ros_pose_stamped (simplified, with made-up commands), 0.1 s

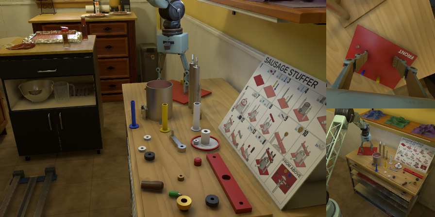R 914 334 907, 4 -1 -100, -80 60 -4, 105. Base. Camera 655 -947 1378, 15 90 -41, 99 -16 -1
pose: {position: {x: 0.9137, y: 0.3340, z: 0.9069}, orientation: {x: -0.450, y: 0.893, z: -0.015, w: 0.014}}
gripper: {position: 0.1045}
base: {forward: 0.0000, left: 0.0000, turn_left: 0.000}

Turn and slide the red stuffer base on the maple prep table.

pose: {position: {x: 0.8916, y: 0.3266, z: 0.9040}, orientation: {x: -0.316, y: 0.949, z: -0.001, w: 0.003}}
gripper: {position: 0.1039}
